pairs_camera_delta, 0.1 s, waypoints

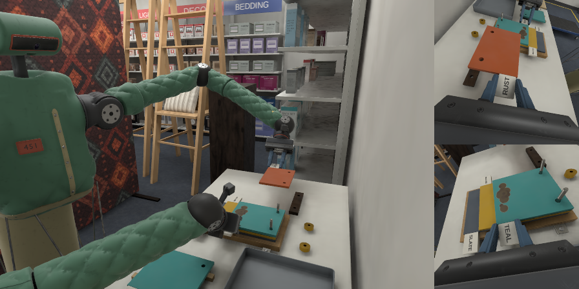R 35 242 834, 31 40 86, 92 11 -38, 35. L 234 85 1129, -30 82 -49, -92 -10 38, 35. Camera 530, -1 -95 -30

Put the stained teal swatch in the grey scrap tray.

R: position x=+0 y=-10 z=-3 rotation rx=-0.5 ry=-0.4 rz=-0.3 grip=-10 | L: position x=+0 y=+0 z=+0 rotation rx=+0.1 ry=+0.0 rz=+0.2 grip=-10
